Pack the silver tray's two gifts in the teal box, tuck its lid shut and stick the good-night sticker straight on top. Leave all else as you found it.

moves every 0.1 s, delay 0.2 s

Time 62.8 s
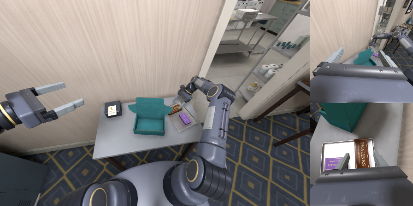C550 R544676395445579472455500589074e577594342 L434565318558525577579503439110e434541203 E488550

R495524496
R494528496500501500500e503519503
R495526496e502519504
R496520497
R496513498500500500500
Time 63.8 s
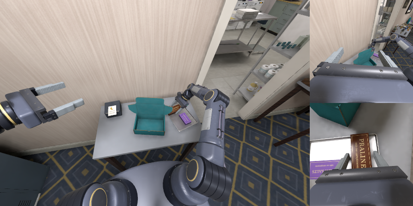C550 R540692394445579472456500590074e577604344 L434565318558525577579503439110e434541203 E488550

hold
R500499499500500500497
hold
R500500499500500500497
hold
R500499499500500500497
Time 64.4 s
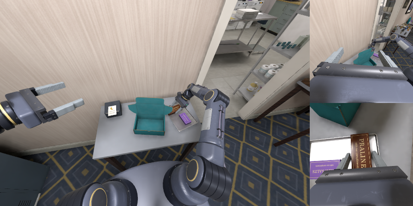C550 R540692394445579472456501590064e577604344 L434565318558525577579503439110e434541203 E488550

hold
R500499499501500500497
hold
R500499499500500500497
hold
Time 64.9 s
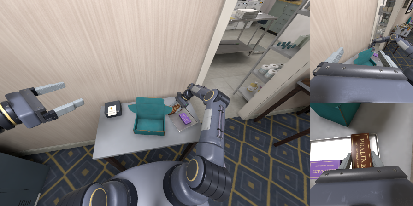C550 R540692394445579473456500590058e577604344 L434565318558525577579503439110e434541203 E488550

hold
R500493499
R501482498
R504473493500500500496
R509471481500501500509
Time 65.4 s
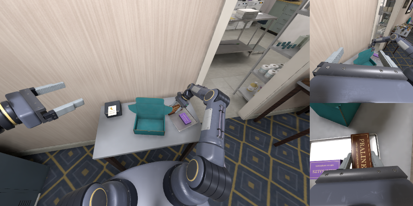C550 R541691393445579473456500590057e577601343 L434565318558525577579503439110e434541203 E488550

R514475469500502501500
R516482460500503501500
R513486454500504500500
R505487452499506500500
R496487452499507500500
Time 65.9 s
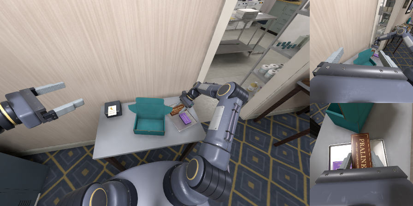C550 R546679382444579475459500591057e585585335 L434565318559525577579503439110e434541203 E488550

R487488453500508500500
R479489456500510500500
R473490461499510500500
R465491468499510500500
R457494479500510501500
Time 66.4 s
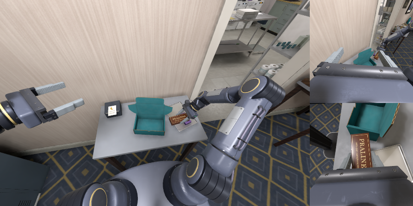C550 R543673357441579484473500596057e591565319 L434565319559525577579503439110e434541203 E488550

R453497491500509501500e491497504
R450499502500508500500e485503514
R451501508500507500500
R451501510500506500500
R451501511500506500500
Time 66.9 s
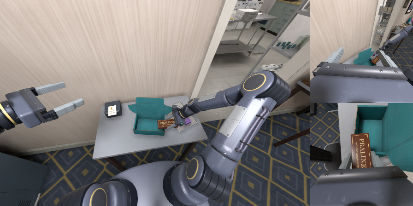C550 R519670348439579494490500600057e585560319 L434565319558525577579503439110e434541203 E488550

R451501512501507500500
R457501510501506501500
R467501507500505501500
R479500505
R490499502
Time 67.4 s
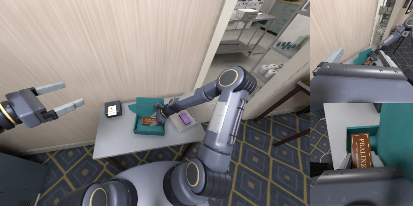C550 R493672354438579501502500600057e570563329 L434565319558525577579503439110e434541203 E488550

hold
hold
hold
hold
R505509500500501499500
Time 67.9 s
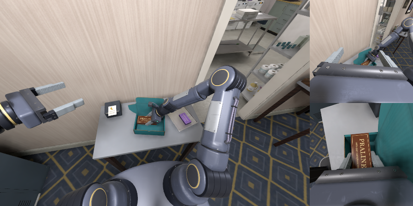C550 R487672355438578502505501600057e566564331 L434565318558525577579503439110e434541203 E488550

R508519500500501498500
R506528500
R502533499501500499500
R500531499
R500525499
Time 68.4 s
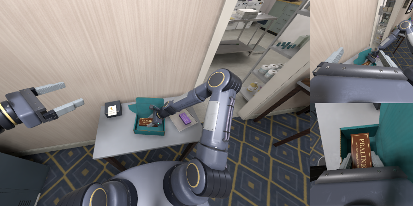C550 R489684356440580503505500600057e567573337 L434565319558525577579503439110e434541203 E488550

R501518499
R501512499
R501506499
hold
hold
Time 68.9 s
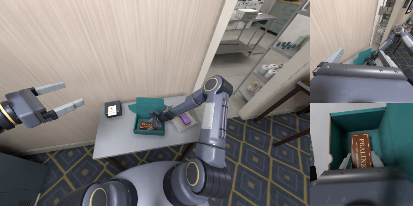C550 R489693356440580503505500600057e568582341 L434565318558525577579503439110e434541203 E488550

R500499499
hold
hold
hold
R500499499500500500513
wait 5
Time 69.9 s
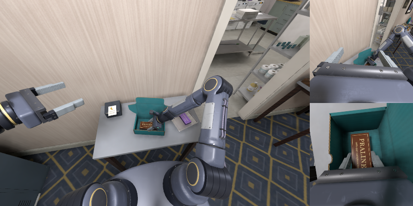C550 R489693356440580503506500600064e568582341 L434565318558525577579503439110e434541203 E488550

R501495500
R502484500
R503473499
R503465498
R507462498500502500500
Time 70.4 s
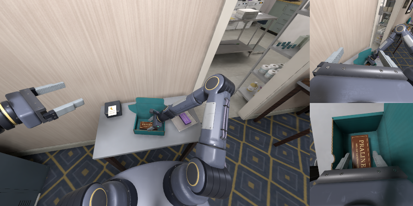C550 R490688356440580503506500600070e568579340 L434565318558525577579503439110e434541203 E488550

R516462498500506501500
R525468497501510502500
R533478496502514503500
R537487496502517503500
R538490497502517503500
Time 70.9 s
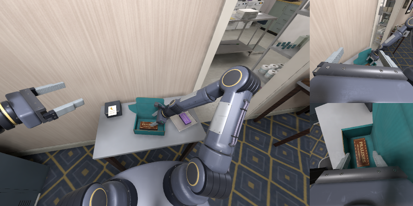C550 R498669355439579511517499599070e573561327 L434565318559525577579503439110e434541203 E488550

R538491497502517503500
R538494499502517503500
R539497502503517503500
R540500506503517503500
R540504509502517504500
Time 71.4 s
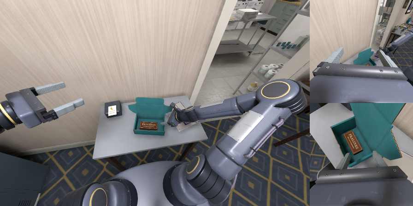C550 R521665355443574537551497586070e602565307 L434565319559525577579503439110e434541203 E488550

R540508512502517504500
R541510515502517503500
R541513518502518503500
R541515520503518503500
R541515520503517503500
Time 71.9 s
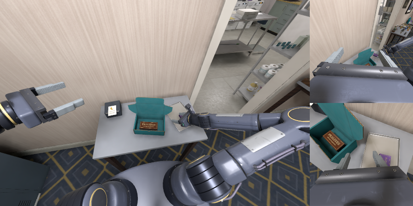C550 R541669361452569554574498568070e617576296 L434565319559525577579503439110e434541203 E488550

R538513518502515502500
R530511514501512502500e509521489
R519507509501509501500e506514493
R509503503e502508497
Re501503498
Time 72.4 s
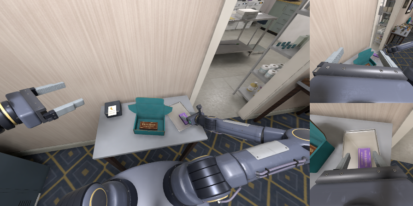C550 R561676371466565568589500545070e626593286 L434565319558525577579503439110e434541203 E488550

hold
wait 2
R499499500
hold
R499500500
hold
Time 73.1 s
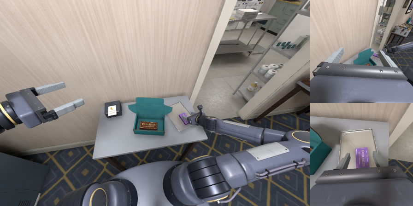C550 R562676372468565569590500543070e627595285 L434565319558525577579503439110e434541203 E488550

hold
R498510503
R496521506
R495526507501500501500
R496527507
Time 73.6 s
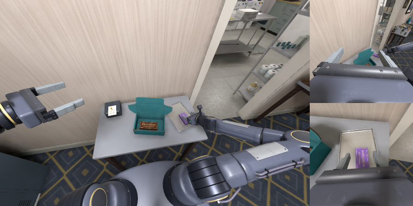C550 R562678372468565569590500543070e627598286 L434565319558525577579503439110e434541204 E488550

R497522505
R498515503
R499507501
R499502500
hold
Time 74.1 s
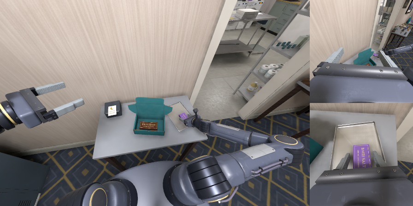C550 R560691376467564570590500543070e628614289 L434565319558525577579503439110e434541203 E488550

hold
R500499499500500500497
hold
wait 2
R500500500500500500496
hold
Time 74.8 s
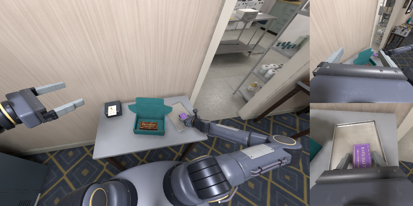C550 R559692376467564569590500543067e628614289 L434565319558525577579503439110e434541203 E488550

R499499500500500500497
R499499499
R500499499500500500497
hold
R500499500500500500497
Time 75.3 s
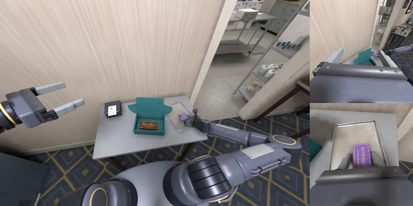C550 R559692376467564569590500543060e628614289 L434565319558525577579503439110e434541203 E488550

hold
R499500499500500500497
hold
R500499499500500500497
hold
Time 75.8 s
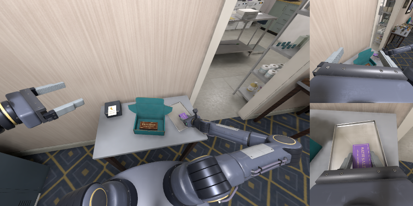C550 R559692376467564569590500543054e628614289 L434565319558525577579503439110e434541203 E488550

R500497499
R499487498
R498476496500499500500
R491469487500494500496
R482469478500490500509
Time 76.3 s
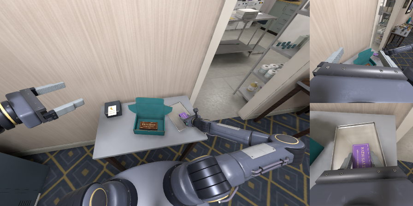C550 R559688375467564569590500543053e628612289 L434565319558525577579503439110e434541203 E488550

R474473470500486500500
R469479466500483500500
R467481464500482500500
R467482465500482500500
R466484469500482501500
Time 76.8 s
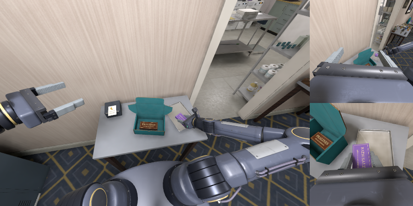C550 R547674361452564559578500563053e626592287 L434565319558525577579503439110e434541203 E488550

R463487474500482501500
R460491482500482500500
R457494490500483500500
R455499500500483500500
R452503506500483500500
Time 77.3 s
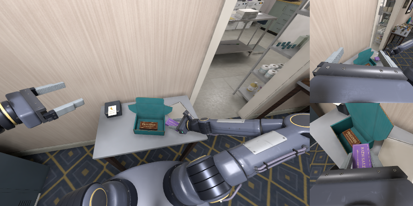C550 R527667347434564540552500585053e620581293 L434565319558525577579503439110e434541203 E488550

R451505510500484500500
R451505513500483500500
R452505514500483500500
R454505512500485500500
R462504509501488500500
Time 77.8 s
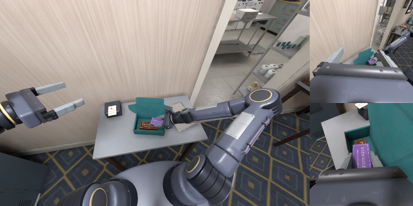C550 R498670353424564514519501598053e597580325 L434565319558525577579503439110e434541203 E488550

R473502506501491500500e476504518
R487501502500495500500e488504509
Re496501503
R500499499
hold
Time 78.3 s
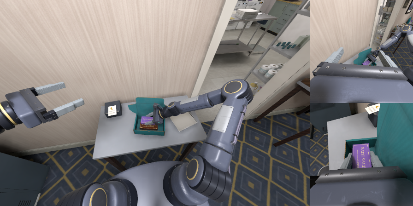C550 R486672355423564503505501600053e585581334 L434565318558525577579503439110e434541203 E488550

hold
hold
R501499500
R502499500
hold
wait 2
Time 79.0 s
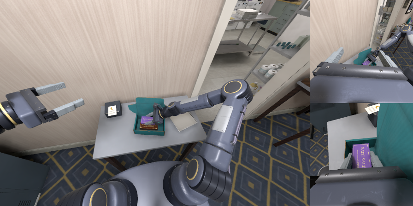C550 R486672356423564503505501600053e585581334 L434565319558525577579503439110e434541203 E488550

R499511498 L500499498500500500460
R499522498 L500499498500500500460
R500527499 L500500499500500500460
R500525499501500500500
R500520498 L501499499500500500460
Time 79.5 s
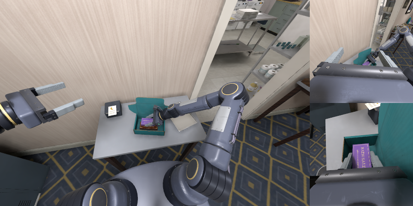C550 R486678356423564503505501600053e585586336 L434565318558525577579503439108e434541203 E488550

R500513499 L501499499500500500464
R500506499
hold
hold
hold
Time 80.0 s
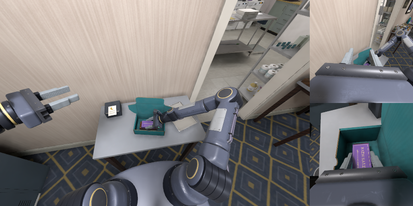C550 R486686355423564504505500600053e586595338 L434565319558525577579503439050e434541203 E488550

hold
L500499498
L500499497
hold
hold
hold
R500500499500500500515
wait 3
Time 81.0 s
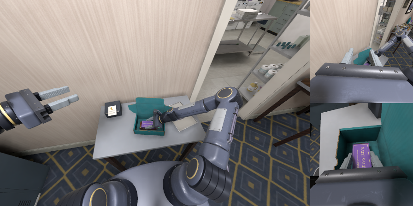C550 R486686355423564504505500600053e586595338 L434565318558525577579503439050e434541203 E488550

hold
hold
R501492499
R502480499
R505470499
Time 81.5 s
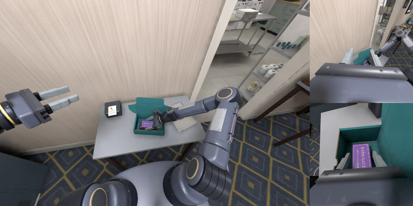C550 R486686355423564504505500600068e586595338 L434565318558525577579503439050e434541203 E488550

R509464498
R516463497500500501500
R527465496
R535469496
R539472495500500501500
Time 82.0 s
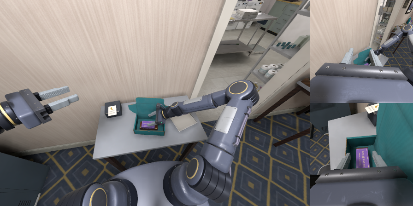C550 R492669355423564504505500600068e588580331 L434565318559525577579503439050e434541203 E488550

R541473494e521477462
R542473494500500501500
R542474495
R542474496500500501500
R542480503500500502500
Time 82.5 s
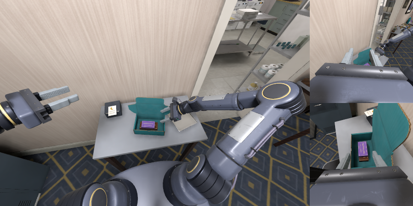C550 R514653353422563505506500600068e598564311 L434565318559525577579503439050e434541203 E488550

R539491514500499504500
R532504526500499506500
R521516534500500506500
R511522533500501505500
R504519526500500504500e509532520
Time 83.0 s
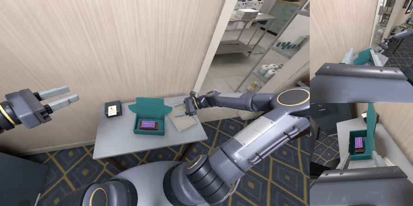C550 R534649361418557504505500600068e603562302 L434565318559525577579503439050e434541203 E488550

R501513517501500503500
hold
hold
hold
hold
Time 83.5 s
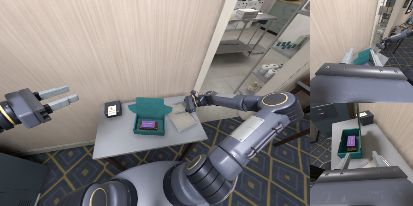C550 R536656370415552504505500600068e607576311 L434565318558525577579503439050e434541203 E488550

hold
R500499500
R499499501 B499501499
R497499503500499500500 B498502496
R496499505 B496503493
R494499507500498500500 B495504491
R493499508500497500500 B494505489
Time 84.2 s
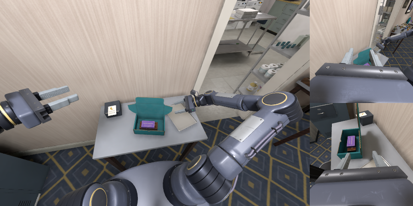C550 R535656371415553504505500600068e607576311 L434565318558525577579503439050e434541203 E488550

R491499511500497500500 B492506486
R490499512500497500500 B491507485
R489499514500497500500 B490508483
R488499515500497500500 B490509481
R487500516500496500500 B489510480
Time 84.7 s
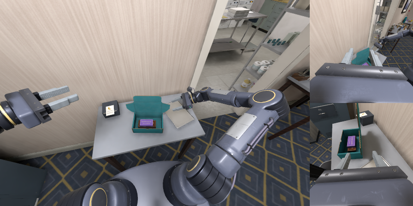C550 R531656377415552500500500600068e603579318 L434565318558525577579503439050e434541203 E488550

R486499516501496500500 B488510480
R485499516501496499500 B487510478
R485499516500496500500 B488510478
R485499517500496500500 B488510478
R485500516500496500500 B488510479
